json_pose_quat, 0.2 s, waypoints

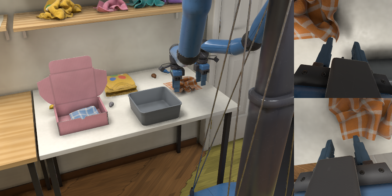R 522 -90 828, 0 0 -100, 100 0 0, 46. L 508 81 830, -1 0 -100, -97 25 0, 46. Base. Camera -831 763 1584, 82 -31 -48, -37 -93 -3
{"right": {"position": [0.522, -0.090, 0.828], "rotation": [0.001, 0.707, 0.708, -0.001], "gripper": 0.046}, "left": {"position": [0.508, 0.081, 0.830], "rotation": [0.003, 0.613, -0.790, -0.001], "gripper": 0.046}, "base": [0.000, 0.000, 0.000]}

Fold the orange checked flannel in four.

{"right": {"position": [0.523, -0.089, 0.809], "rotation": [0.002, 0.707, 0.708, 0.001]}, "left": {"position": [0.508, 0.081, 0.810], "rotation": [0.003, 0.603, -0.798, -0.001]}}
